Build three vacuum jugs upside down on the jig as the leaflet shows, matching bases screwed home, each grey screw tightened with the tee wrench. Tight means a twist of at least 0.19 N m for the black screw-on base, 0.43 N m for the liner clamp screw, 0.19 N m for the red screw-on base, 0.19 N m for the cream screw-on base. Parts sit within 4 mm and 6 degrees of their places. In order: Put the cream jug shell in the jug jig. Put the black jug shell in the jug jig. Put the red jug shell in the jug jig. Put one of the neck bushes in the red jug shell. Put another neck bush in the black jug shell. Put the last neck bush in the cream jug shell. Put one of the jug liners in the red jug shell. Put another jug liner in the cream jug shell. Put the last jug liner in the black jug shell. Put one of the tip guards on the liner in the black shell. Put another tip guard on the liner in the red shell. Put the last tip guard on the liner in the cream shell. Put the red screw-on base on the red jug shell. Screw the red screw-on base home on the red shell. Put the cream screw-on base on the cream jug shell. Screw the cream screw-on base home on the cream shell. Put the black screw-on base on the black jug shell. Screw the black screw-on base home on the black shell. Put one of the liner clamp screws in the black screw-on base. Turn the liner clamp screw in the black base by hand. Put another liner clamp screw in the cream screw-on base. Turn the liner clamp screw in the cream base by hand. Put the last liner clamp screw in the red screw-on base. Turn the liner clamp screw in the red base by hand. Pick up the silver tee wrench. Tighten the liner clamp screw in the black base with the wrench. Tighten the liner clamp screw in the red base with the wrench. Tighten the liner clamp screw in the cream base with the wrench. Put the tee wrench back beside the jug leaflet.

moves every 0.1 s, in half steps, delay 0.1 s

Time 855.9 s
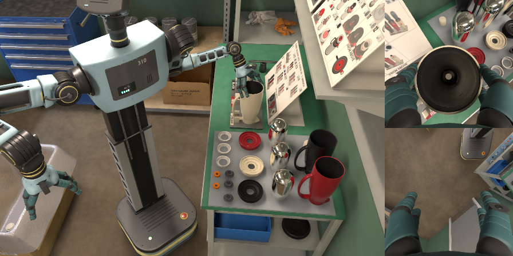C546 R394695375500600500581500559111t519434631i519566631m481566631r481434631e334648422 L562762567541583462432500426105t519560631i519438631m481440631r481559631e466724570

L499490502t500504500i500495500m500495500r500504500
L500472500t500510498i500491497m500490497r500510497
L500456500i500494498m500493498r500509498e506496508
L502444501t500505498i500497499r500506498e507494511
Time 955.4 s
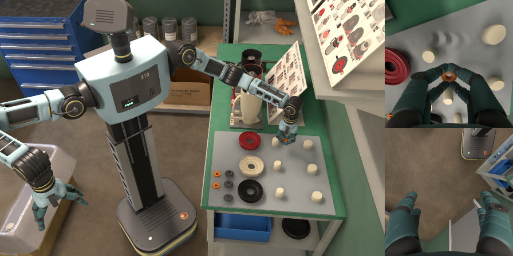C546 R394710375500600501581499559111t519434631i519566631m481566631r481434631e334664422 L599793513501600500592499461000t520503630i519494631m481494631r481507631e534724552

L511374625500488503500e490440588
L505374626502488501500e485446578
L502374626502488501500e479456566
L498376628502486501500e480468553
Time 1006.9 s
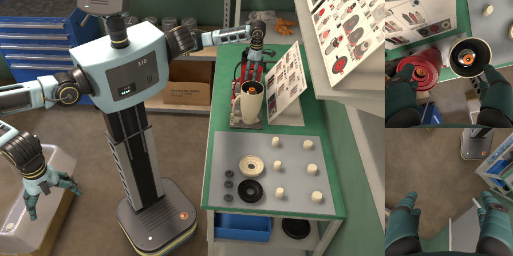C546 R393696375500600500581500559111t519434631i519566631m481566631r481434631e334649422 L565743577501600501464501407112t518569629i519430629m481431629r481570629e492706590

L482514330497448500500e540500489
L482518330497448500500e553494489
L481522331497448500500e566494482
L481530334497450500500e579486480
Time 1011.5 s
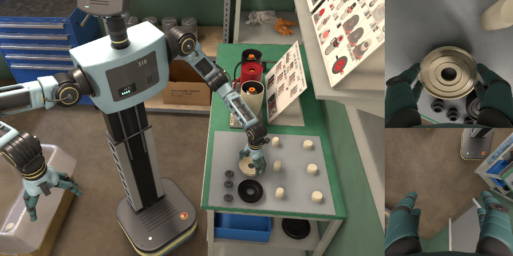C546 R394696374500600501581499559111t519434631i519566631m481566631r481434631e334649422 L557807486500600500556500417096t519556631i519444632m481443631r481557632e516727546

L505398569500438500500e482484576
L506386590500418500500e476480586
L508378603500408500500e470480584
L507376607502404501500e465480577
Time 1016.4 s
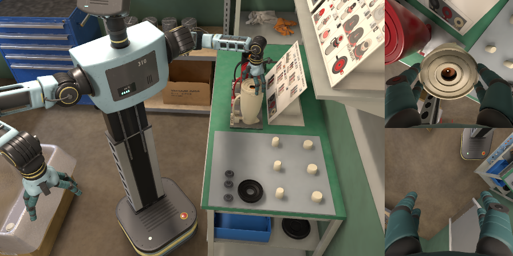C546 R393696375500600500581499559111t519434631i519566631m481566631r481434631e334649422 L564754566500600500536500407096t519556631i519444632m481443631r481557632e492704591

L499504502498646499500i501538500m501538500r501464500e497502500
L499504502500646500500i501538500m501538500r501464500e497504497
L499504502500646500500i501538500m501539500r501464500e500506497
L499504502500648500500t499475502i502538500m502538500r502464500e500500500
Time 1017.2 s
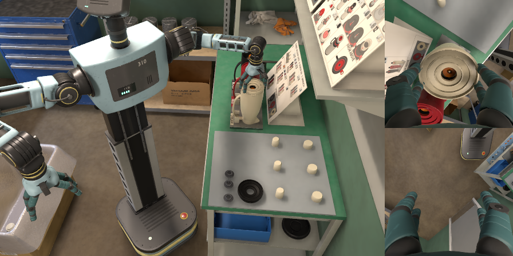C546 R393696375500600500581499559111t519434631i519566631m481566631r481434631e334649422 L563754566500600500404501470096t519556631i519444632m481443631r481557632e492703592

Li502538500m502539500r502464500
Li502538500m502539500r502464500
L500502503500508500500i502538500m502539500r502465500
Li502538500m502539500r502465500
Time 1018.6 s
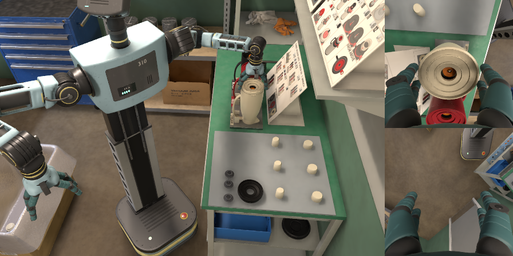C546 R394696375500600500581500559111t519434631i519566631m481566631r481434631e334649422 L563755566500600500400500501112t519567630i519434630m481434630r481567630e491703592

L499498502500362500500t500499500r500499500
L499498502500360500500
L499500502500360500500e499534476
L499500502500360500500e500518487
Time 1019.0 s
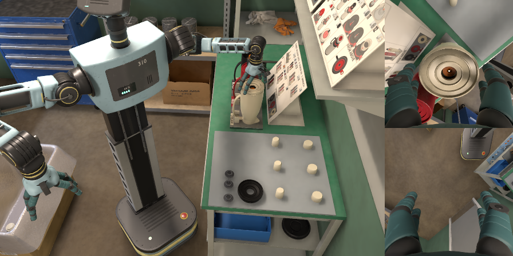C546 R394696375500600500581500559111t519434631i519566631m481566631r481434631e334649422 L563754566500600500426500433112t519568630i519431630m481431630r481568630e491709588

L500500500500360500500e501510493
L499500502500360500500e500500500
L499500502500360500500e501504496
L499500502500360500500e498502499
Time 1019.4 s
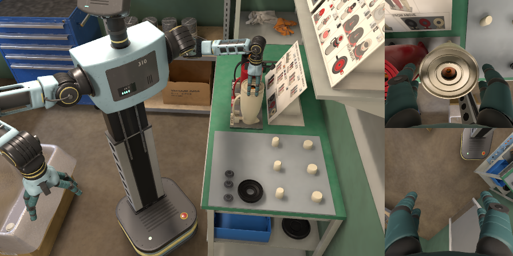C546 R394696375500600500581500559111t519434631i519566631m481566631r481434631e334649422 L563754566500600500495500400112t519568630i519431630m481431630r481568630e491712586

L499500502500358500500e500496503
L500500500500358500500e500500500
L500500500500360500500e502498501
L499500502500360500500e501502498
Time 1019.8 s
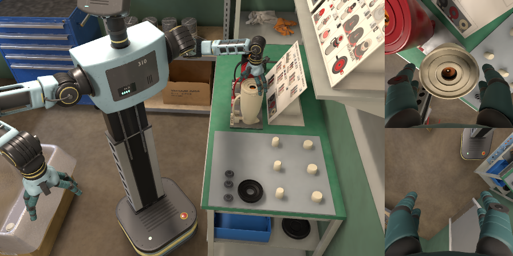C546 R394696375500600500581500559111t519434631i519566631m481566631r481434631e334649422 L563754566500600500567500426112t519568630i519431630m481431630r481568630e491712586

L499500502500360500500e501502498
L499500502500360500500e502498501
L500498500500360500500e502498501
L500498500500360500500e501500498
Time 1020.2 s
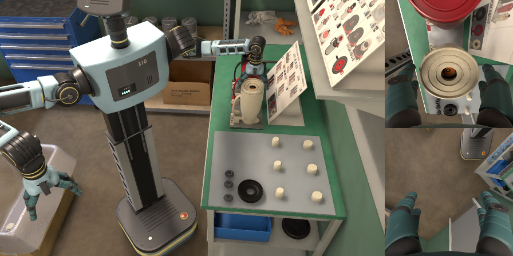C546 R394696375500600500581500559111t519434631i519566631m481566631r481434631e334649422 L563754567500600500600500495112t519568630i519431630m481431630r481568630e490712586

L499500502500358500500e501500498
L499500502499358502500e502498501
L499500502499360502500e501500498
L499500502500360500500e502498501
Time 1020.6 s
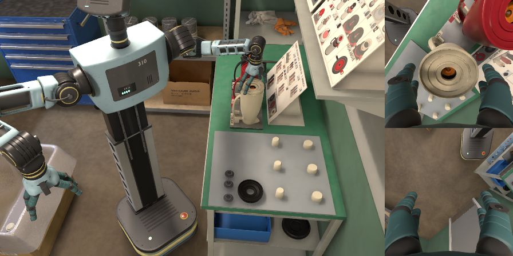C546 R394696375500600500581500559111t519434631i519566631m481566631r481434631e334649422 L563754566500600500574500568112t519568630i519431630m481431630r481568630e490712586

L499500502500360500500e502498501
L500500500500360500500e502500501
L500500500500382500500t500487501i500515501m500514501r500488501
L500500500500422500500
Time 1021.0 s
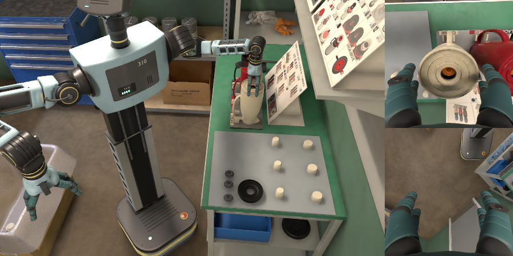C546 R394696375500600500581500559111t519434631i519566631m481566631r481434631e334649422 L563754566500600500505500600112t519568630i519431630m481431630r481568630e491712586

L499500502500460500500t500489501r500488501
L499500502500482500500t500499500i500501500m500501500r500499500
L499500502500516500500t500491502i500513503m500513503r500486503
L499500502500564500500t500481503i500528504m500528504r500471504
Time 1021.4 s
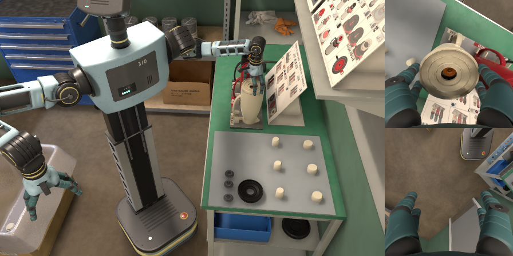C546 R394696375500600500581500559111t519434631i519566631m481566631r481434631e334649422 L563755566500600500470500595102t519558631i519441630m481441630r481560630e491714585

L499500502499606502500t500474502i500540501m500539501r500460501
L499500502499630502500
L499500502499640502500
L500500500498642499500e502462523
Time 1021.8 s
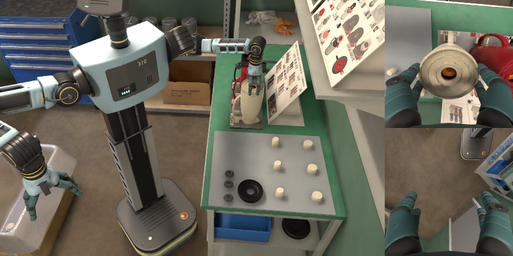C546 R393696375500600500581499559111t519434631i519566631m481566631r481434631e334649422 L563754567500600500515500599098t519556631i519442631m481443631r481558631e491709588

L500500500498642499500e501476514
L500502500500642500500e500496503
L497502500500642500500e500496503
L497500500500644500500e498502499
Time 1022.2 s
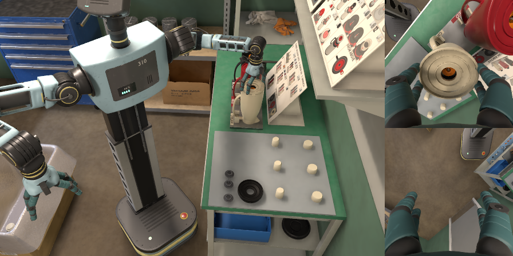C546 R394696375500600500581500559111t519434631i519566631m481566631r481434631e334649422 L564755567500600500581500558098t519556631i519442631m481443631r481558631e491704591

L499500502499644502500e502496501
L499502502499642502500e501502498
L499502502500642500500e501502498
L497500500500642500500e501502498
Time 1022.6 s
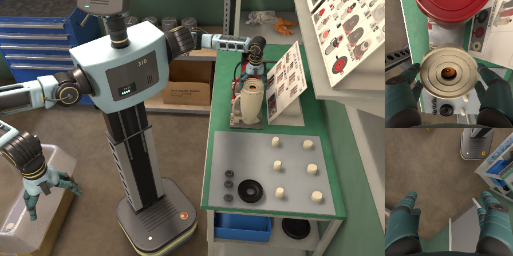C546 R394696375500600500581500559111t519434631i519566631m481566631r481434631e334649422 L564755567500600500598500482098t519556631i519442631m481443631r481558631e491704591

L497500500500644500500e500500500
L499502502500644500500e502498501
L499502502500642500500e501502498
L499502502500642500500e503500500
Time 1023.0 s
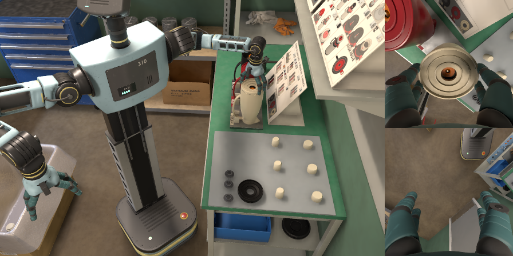C546 R394696375500600500581500559111t519434631i519566631m481566631r481434631e334649422 L563755566500600500556500417098t519556631i519442631m481443631r481558631e491704591

L499500502500642500500e500504497
L499500502500642500500e502496501
L499502502500642500500e500500500
L499502502500644500500e500500500
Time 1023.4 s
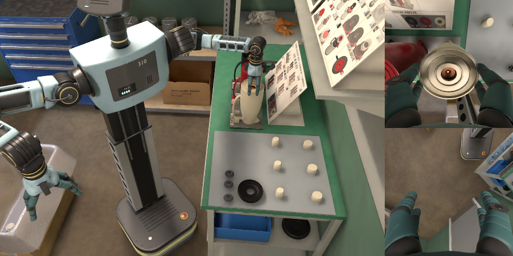C546 R394696375500600500581500559111t519434631i519566631m481566631r481434631e334649422 L563755566500600500479500402098t519556631i519442631m481443631r481558631e491704591

L499500502500628500500e500506497
L499500502500602500500
L500500503500568500500
L500500503500538500500
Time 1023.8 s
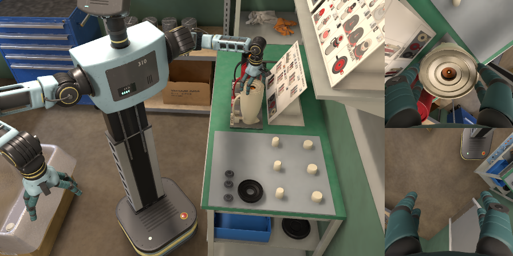C546 R394696375500600500581500559111t519434631i519566631m481566631r481434631e334649422 L563755566500600500420500441098t519556631i519442631m481443631r481558631e491704591

hold
hold
hold
hold
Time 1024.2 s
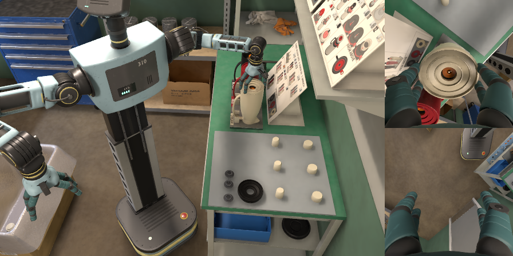C546 R394696375500600500581500559111t519434631i519566631m481566631r481434631e334649422 L563755566500600500411500454098t519556631i519442631m481443631r481558631e492703592

L500500500500504500500t499482502i501530502m501529502r501471502
L500498500t500494501i500510502m500510502r500490502
L499494502t500501500i500499500m500499500r500501500
L499488502t500503500i500497500m500497500r500503500
L499468502t500505500i500495500m500495500r500505500
L499452502t499511498i500490498m500489498r500510498
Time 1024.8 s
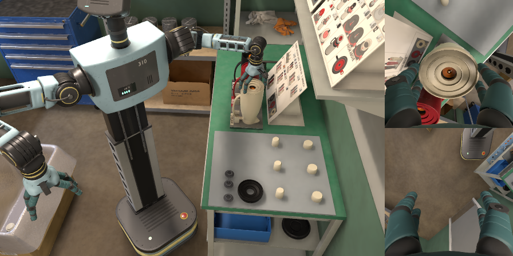C546 R394696375500600500581500559111t519434631i519566631m481566631r481434631e334649422 L563755567499600500411500455103t520559631i519440631m481440631r481561631e492703592

L499458502t499511498i500493498m500492498r500508498
L499476502500502500500t499506499i500496499m500495499r500504499
Lt500501500
hold
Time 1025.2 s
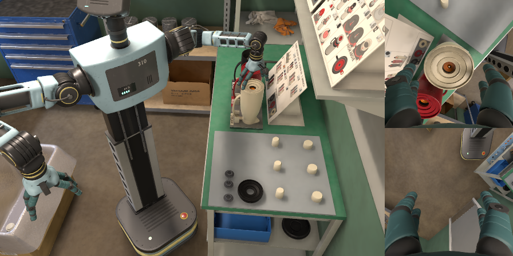C546 R393696375500600500581500559111t519434631i519566631m481566631r481434631e334649422 L563748567500600500410500456112t519570629i519432630m481432630r481569629e492702593

Lt500499500
hold
L498496493500498500500t500501499i500499499m500499499r500501499
L497488479500496500500e505508494
L494480448500492500500r500501500
